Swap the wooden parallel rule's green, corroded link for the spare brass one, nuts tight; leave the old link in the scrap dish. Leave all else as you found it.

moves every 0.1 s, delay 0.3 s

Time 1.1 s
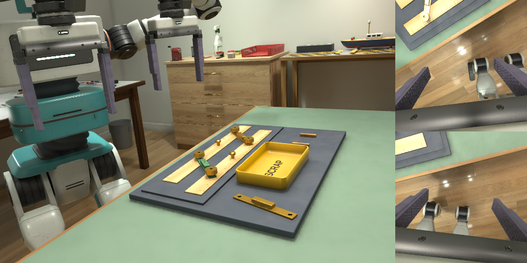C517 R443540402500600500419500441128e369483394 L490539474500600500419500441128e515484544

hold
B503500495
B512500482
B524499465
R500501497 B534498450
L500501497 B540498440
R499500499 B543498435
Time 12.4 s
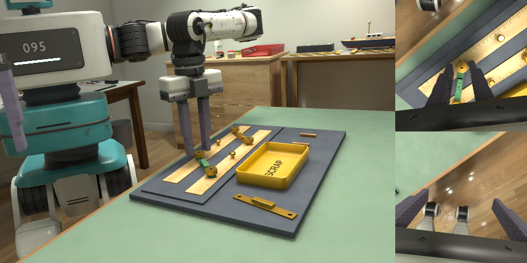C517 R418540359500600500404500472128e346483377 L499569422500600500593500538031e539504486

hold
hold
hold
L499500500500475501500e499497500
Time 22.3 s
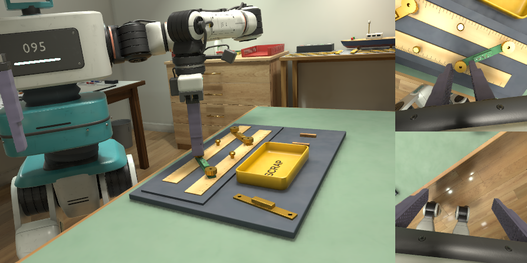C517 R418540359500600500404500472128e346483377 L499569422499600500487500401032e539503486

L500500500500559500500
L500501500500558500500
L500500500499558500500
L500500500499559500500e499498500
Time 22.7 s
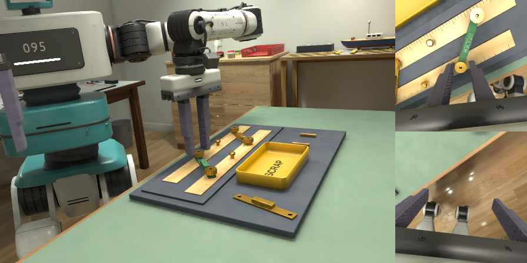C517 R418540359500600500404500472128e346483377 L499569422499600500415500447032e539503486

L500500500500559500500
L500500500500558500500
L500500500500558500500
L501500500499558500500
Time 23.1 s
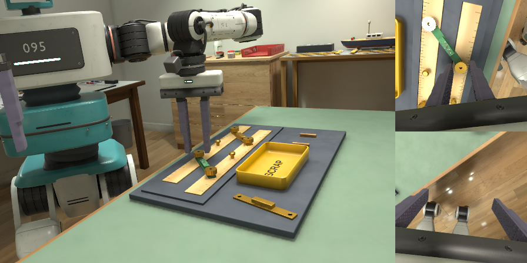C517 R418540359500600500404500472128e346483377 L499569422499600500405499532032e539504486

L501500500499559500500
L500500501500559500500e499497499
L500500500500558500500
L500499499499558500500
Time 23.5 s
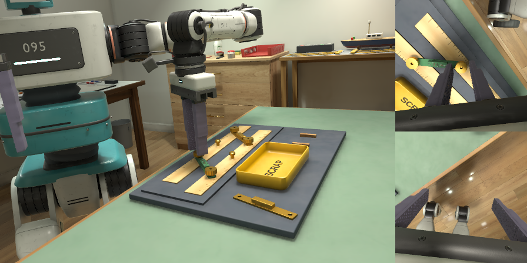C517 R418540359500600500404500472128e346483377 L499569422499600500465500594032e539504486

L500500500499558500500
L500500500500559500500
L500500500500559500500
L500502500500558500500e500498501
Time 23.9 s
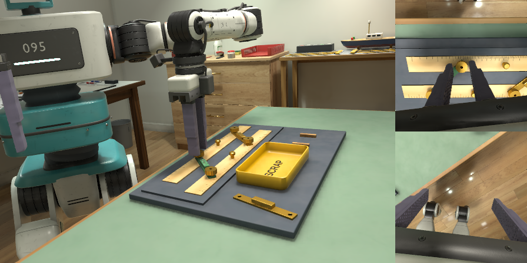C517 R418540359500600500404500472128e346483377 L499569422500600500550500587032e539504486

L500504500499554500468
L500502500499534500500
L500501501500512500500
hold
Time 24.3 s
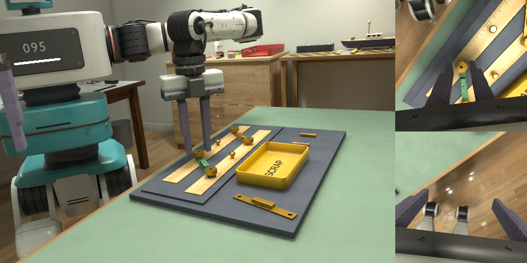C517 R418540359500600500404500472128e346483377 L499569422500600500599500516032e539504486

hold
hold
hold
hold
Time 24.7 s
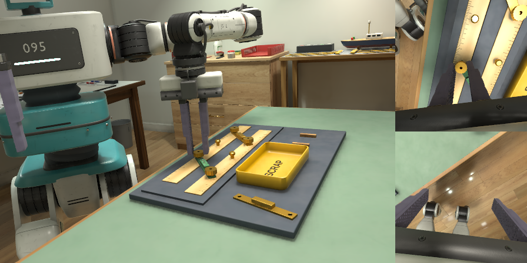C517 R418540359500600500404500472128e346483377 L499570422500600500599500486023e539504486

L500500500500476500500
L500500500501451500500
L500500500501442500500
L499500500500442500500
L499500500500442500500e499497499
L499500500500441500500
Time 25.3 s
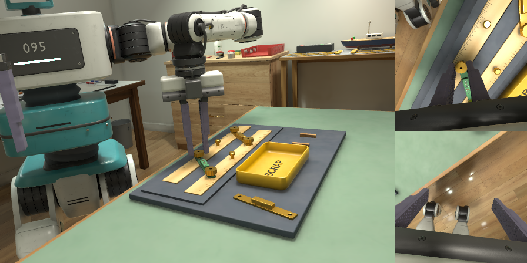C517 R418540359500600500404500472128e346483377 L499570422500600500598500522023e539504486

L499500500500441500500
L499500500500442500500
L499500499500442500500
L499500499500441500500e499497497
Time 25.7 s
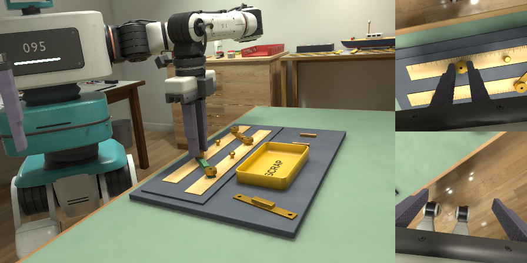C517 R418540359500600500404500472128e346483377 L499570422500600500545500589023e539504486

L499500499500441500500
L499500499500442500500
L499500499500442500500
L499500499500442500500
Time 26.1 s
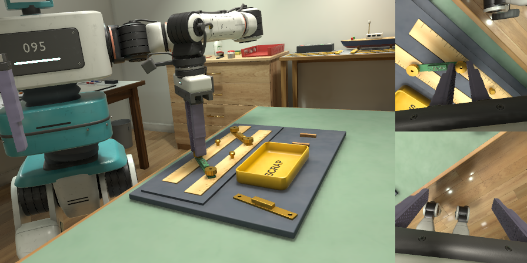C517 R418540359500600500404500472128e346483377 L499570422500600500459500591023e539504486

L500500499500441500500
L500500499499441500500e499497501
L500500499499441500500
L500500499500442500500
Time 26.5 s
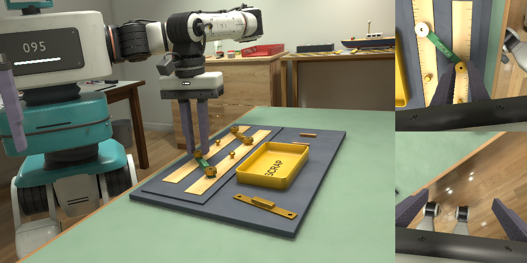C517 R418540359500600500404500472128e346483377 L499570422500600501404500527023e539504486

L500500499500442500500
L500500499500441500500
L500500499500441500500
L500500499500442500500e500496502
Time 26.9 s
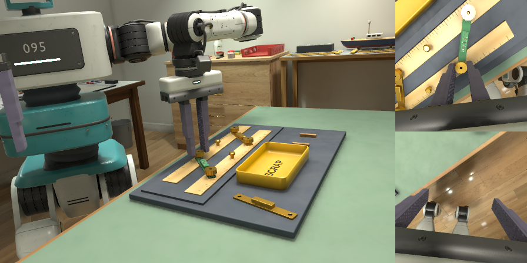C517 R418540359500600500404500472128e346484377 L499570422500600501418500443023e539504486

L501500499500442500500
L501500499500445499510
L500500499500465499509
L500500499500488500500
